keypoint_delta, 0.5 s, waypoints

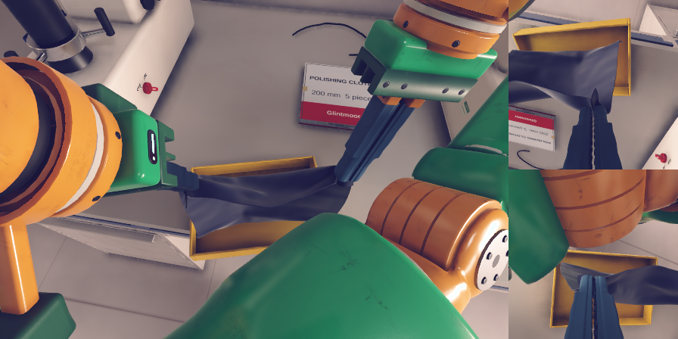R 104 239 138, -17 96 -23, -97 -20 -10, 2. L -74 237 122, 16 92 36, -98 20 -6, 2. Camera 1296, 0 87 50, 100 0 0

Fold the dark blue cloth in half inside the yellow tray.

R497535518505503505496501503 L497538519506497503497499503
